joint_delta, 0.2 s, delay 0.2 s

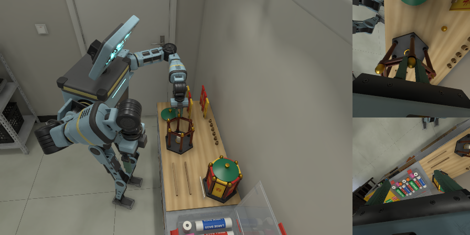R joints 164 52 -132 75 -58 115 -165, 377 -454 591, 0 0 -100, 0 100 0, 110. L joints 102 46 -106 114 88 -67 -2, 410 168 203, 7 -17 -98, 93 35 1, 20. Torso joints 518. Base. Camera 605 -877 1273, -14 68 -72, 97 24 4

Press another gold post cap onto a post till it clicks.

R507502502502500503502500 L507502504507504489505480 T499 B500500500
